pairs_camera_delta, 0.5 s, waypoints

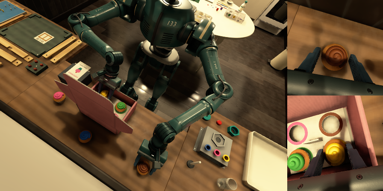R -199 -3 731, -35 76 55, -85 -51 15, 50. L 1 309 614, -38 82 43, -88 -46 11, 65. Base. Camera 715, 16 -50 -85

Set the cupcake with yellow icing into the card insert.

R: position x=-4 y=+12 z=+19 grip=+14 | L: position x=-1 y=+3 z=+4 rotation rx=+0.0 ry=+0.1 rz=+0.0 grip=-6 | base forward=+0 left=+0 turn_left=+0.0
